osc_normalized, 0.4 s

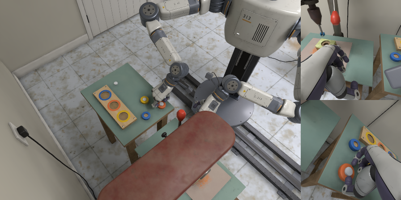R 558 -223 738, -1 -6 -100, 94 -33 1, 18, tips 17 24 107, 17 69 108, 7 45 63, -10 42 56, -22 41 51. L 557 -50 812, 15 -55 -82, -97 -26 0, 33, tips 15 -14 109, 16 -80 109, 6 -44 74, -10 -40 66, -22 -40 59. Base. Camera 1076 112 1734, -43 -33 -84, -58 81 -3

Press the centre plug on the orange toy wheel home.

[0.061, -0.019, 0.072, 0.010, -0.098, 0.001, 0.09, -0.011, -0.043, 0.072, -0.006, 0.036, 0.073, 0.000, 0.001, 0.036, 0.001, -0.007, 0.032, 0.005, -0.007, 0.040, 0.000, 0.000, 0.000, 0.000, 0.000, 0.000, 0.31, 0.000, 0.000, 0.000, 0.000, 0.000, 0.000, 0.000, 0.000, 0.000, 0.000, 0.000, 0.000, 0.000, 0.000, 0.000, 0.000, 0.000, 0.000]
